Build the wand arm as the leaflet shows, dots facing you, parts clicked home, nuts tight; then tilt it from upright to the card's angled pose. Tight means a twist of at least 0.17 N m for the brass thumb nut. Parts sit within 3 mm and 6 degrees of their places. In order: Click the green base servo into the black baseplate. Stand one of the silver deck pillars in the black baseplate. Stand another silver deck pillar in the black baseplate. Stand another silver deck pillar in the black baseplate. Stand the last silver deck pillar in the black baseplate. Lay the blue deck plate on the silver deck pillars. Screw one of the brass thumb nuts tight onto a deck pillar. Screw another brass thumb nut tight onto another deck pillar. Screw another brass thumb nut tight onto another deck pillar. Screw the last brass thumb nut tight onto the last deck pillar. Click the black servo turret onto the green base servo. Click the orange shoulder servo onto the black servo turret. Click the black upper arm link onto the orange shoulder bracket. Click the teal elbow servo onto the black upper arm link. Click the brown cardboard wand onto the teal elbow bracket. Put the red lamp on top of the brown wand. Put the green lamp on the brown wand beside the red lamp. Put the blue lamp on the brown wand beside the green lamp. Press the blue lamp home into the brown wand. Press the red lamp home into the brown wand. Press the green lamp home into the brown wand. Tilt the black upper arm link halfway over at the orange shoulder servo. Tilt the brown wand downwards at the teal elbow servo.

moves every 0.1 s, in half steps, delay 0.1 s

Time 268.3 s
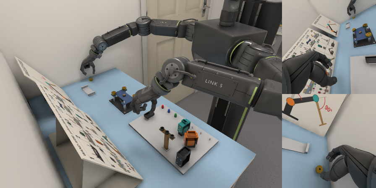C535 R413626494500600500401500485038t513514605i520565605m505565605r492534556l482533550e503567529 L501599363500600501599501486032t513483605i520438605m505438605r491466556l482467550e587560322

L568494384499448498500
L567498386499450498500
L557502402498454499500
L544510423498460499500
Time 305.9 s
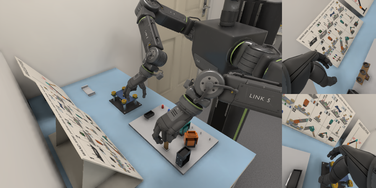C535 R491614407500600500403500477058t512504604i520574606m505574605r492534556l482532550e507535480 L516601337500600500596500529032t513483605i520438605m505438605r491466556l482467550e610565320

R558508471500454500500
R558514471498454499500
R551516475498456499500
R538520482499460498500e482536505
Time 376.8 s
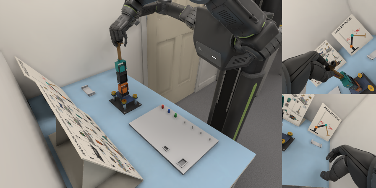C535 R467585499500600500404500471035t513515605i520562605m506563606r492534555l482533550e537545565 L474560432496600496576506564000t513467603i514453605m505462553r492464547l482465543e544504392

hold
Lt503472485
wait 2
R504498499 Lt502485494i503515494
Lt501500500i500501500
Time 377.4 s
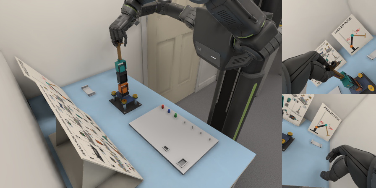C535 R467585499500600500404500471035t513515605i520562605m506563606r492534555l482533550e537545565 L474560432496600496576505564000t513467603i514453605m505462553r492464547l482465543e544504392

Lt500501500i499499500
L504492499t500501500i499499500
Lt500501499i500499499
Lt500502499i500498499
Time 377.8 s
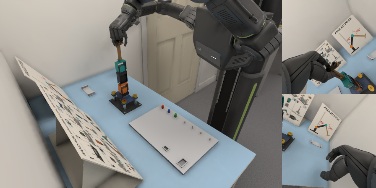C535 R468585499500600500404500471035t513515605i520562605m506563606r492534555l482533550e537545565 L474559432496600496576506564001t513470604i513450606m505462553r492464547l482465543e544504392

Lt500509500i499491499m500502503r500500501l500501503
Lt499514500i498487499m500501503r500503503
Lt499510501i499491501m500501506r500502505l500502505
Li500497501m500500505r500501503l500501503
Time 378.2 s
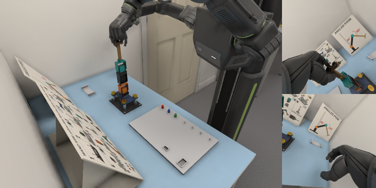C535 R468585499500600500404500471035t513515605i520562605m506563606r492534555l482533550e537545565 L474559432496600496576506564012t513477604i513442605m505463555r492465549l482466545e544504392

Lm500500505r500500502
Lm500500504r500500502l501500501
Lt500499500l501500501
Lr500500502l501500501
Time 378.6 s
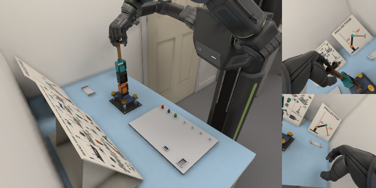C535 R468585499500600500404500471035t513515605i520562605m506563606r492534555l482533550e537545565 L474559432496600496576506564019t512483604i513439606m505464561r492466552l482467548e544504392

L503498497r500500502l500500501
Ll500500502
L503496497e503496505
L502490499r500500501e504494507
L504478501e509488511
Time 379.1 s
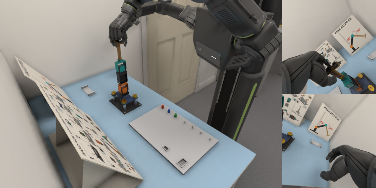C535 R468585499500600500404500471035t513515605i520562605m506563606r492534555l482533550e537545565 L474559431496600496576505564018t512482604i513439606m505464562r492466555l482467550e544504392

L504462501e515482514
L509448498e521474514
L516438494e530468511
L541440487502500499500e541458493
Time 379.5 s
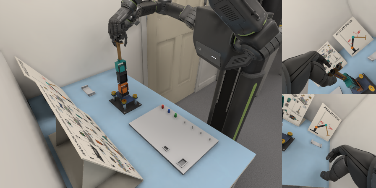C535 R467585499500600500404500471035t513515605i520562605m506563606r492534555l482533550e537545565 L474553432496600496576505564018t512482604i513439606m505464562r492466556l482467550e547501393

L576450473e568442473
L608474462e591430465
L627508455501500498500e595436458
L627544455e581454454
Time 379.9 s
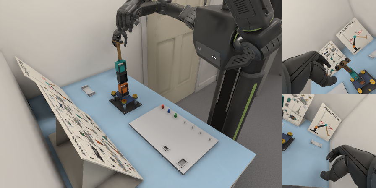C535 R467585499500600500404500471035t513515605i520562605m506563606r492534555l482533550e537545565 L486546428496600497577505564018t512482604i513439606m505464562r492466556l482467550e557492390

L620572457501500496500e560472455
L606594461e539486463
L595608464501500496500e510502463
L583620469501500496500e483516466
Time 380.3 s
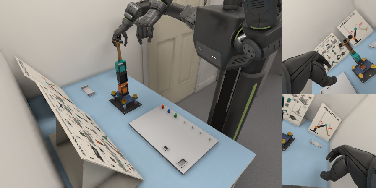C535 R468585499500600500404500471035t513515605i520562605m506563606r492534555l482533550e537545565 L504557421496600498577504564018t512482604i513439606m505464562r492466556l482467550e569485383

L572628474501502496500e461526477
L560634477e444534491
L551638481501502496500e432542506
L544640485e412564504
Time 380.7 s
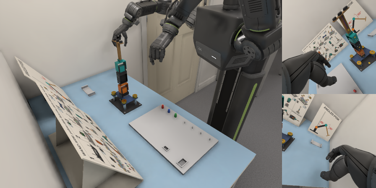C535 R468585499500600500404500471035t513515605i520562605m506563606r492534555l482533550e537545565 L515578417498600498577503563018t512482604i513439606m505464562r492466556l482467550e564489380

L536642489503500497500e403576512
L527642491e399590519
L521644493502502499500e396610515
L516632496502502499500e407614511
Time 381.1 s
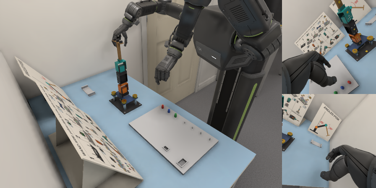C535 R468585499500600500404500471035t513515605i520562605m506563606r492534555l482533550e537545565 L520602415499600499577501563018t512482604i513439606m505464562r492466556l482467550e550500382

L511610497e428600511
L507580498e452576509
L504552499e470556502
L504530499e483538495
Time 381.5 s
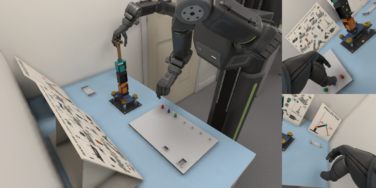C535 R467585499500600500404500471035t513515605i520562605m506563606r492534555l482533550e537545565 L522619415500600500578500563018t512482604i513439606m505464562r492466556l482467550e537516384

L502514499
hold
hold
hold
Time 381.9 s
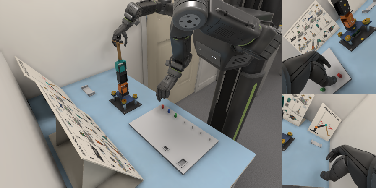C535 R468585499500600500404500471035t513515605i520562605m506563606r492534555l482533550e537545565 L522622415500600500578500563018t512482604i513439606m505464562r492466556l482467550e535521383

L502510499t500498500i500502500e493516494
L502522499t501493499i501507499r500500499l500500499e488532490
L502540499t500498500i500502500r499500500l501500500e480556484
L502552501r499500500l501500500
L502554499r500500501
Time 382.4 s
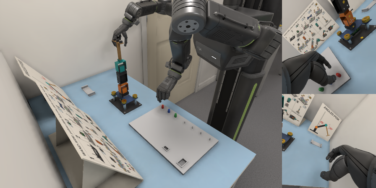C535 R468585499500600500404500471035t513515605i520562605m506563606r492534555l482533550e537545565 L522625415500600500578500562011t513478604i513444605m505464562r492466555l482467550e533525382

L502546499
L502528499t500501500
hold
hold
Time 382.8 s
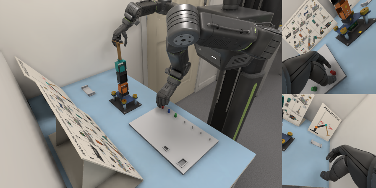C535 R467585499500600500404500471035t513515605i520562605m506563606r492534555l482533550e537545565 L522633415500600500578500563014t512479604i513442606m505464562r492466556l483467550e530533382

hold
hold
Lt500495500i500506500
hold
Lt500495500i500506500
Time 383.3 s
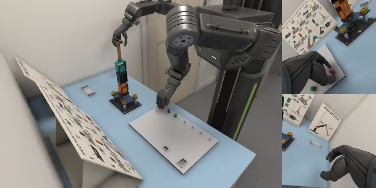C535 R468585499500600500404500471035t513515605i520562605m506563606r492534555l482533550e537545565 L522633415500600500578500563011t513478604i513444606m505464562r492466556l483467550e530534382

Lt500496500i500506500
Lt500496500i500506500
Lt500496500i501506500
Lt500496500i501507499
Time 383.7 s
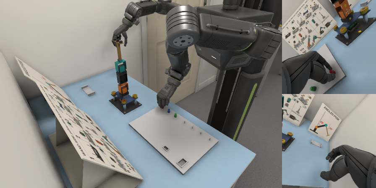C535 R468585499500600500404500471035t513515605i520562605m506563606r492534555l482533550e537545565 L522633415500600500578500563003t513473604i513451606m505464562r492466556l483467550e530534382

Li500502499
Lt500496499i501506498r500500499l500500499
Lt501493498i502508497m500500497r500500497l500500498
L502498499
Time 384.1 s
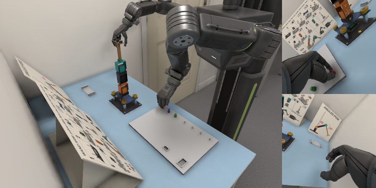C535 R468585499500600500404500471035t513515605i520562605m506563606r492534555l482533550e537545565 L522633415500600500578500563001t513472605i513453606m505464562r492466555l482467550e530533382

L502492499t501493498i501509498l500500498
L502484499m500500497r500500498l500500498
L502476501i501509497r500500498
L502466501m500500497r500500498l501500498
